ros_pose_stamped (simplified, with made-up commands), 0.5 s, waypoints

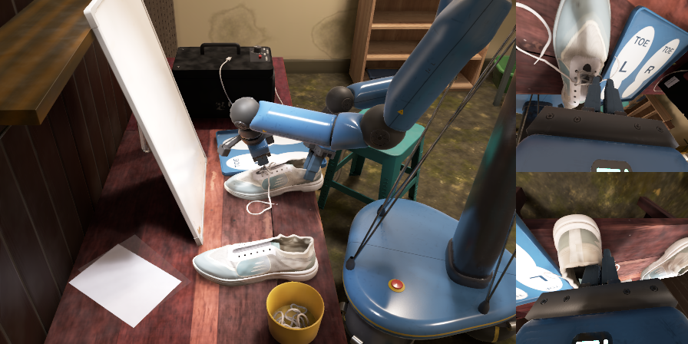R 384 72 57, 24 38 -89, -58 79 18, 9. L 516 81 93, -6 -46 -88, 54 -76 36, 12. Base. Camera 239 1090 825, 22 -77 -60, -96 -28 1
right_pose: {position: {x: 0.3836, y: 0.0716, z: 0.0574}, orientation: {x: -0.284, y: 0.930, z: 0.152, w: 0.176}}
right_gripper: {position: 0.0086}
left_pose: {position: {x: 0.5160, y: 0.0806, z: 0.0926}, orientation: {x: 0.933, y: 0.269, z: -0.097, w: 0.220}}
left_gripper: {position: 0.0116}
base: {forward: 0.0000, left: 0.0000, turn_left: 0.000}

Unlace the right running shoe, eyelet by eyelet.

right_pose: {position: {x: 0.3826, y: 0.0713, z: 0.0533}, orientation: {x: -0.285, y: 0.930, z: 0.151, w: 0.174}}
right_gripper: {position: 0.0000}
left_pose: {position: {x: 0.5146, y: 0.0796, z: 0.1085}, orientation: {x: 0.932, y: 0.270, z: -0.098, w: 0.220}}
left_gripper: {position: 0.0190}
base: {forward: 0.0000, left: -0.0001, turn_left: 0.000}
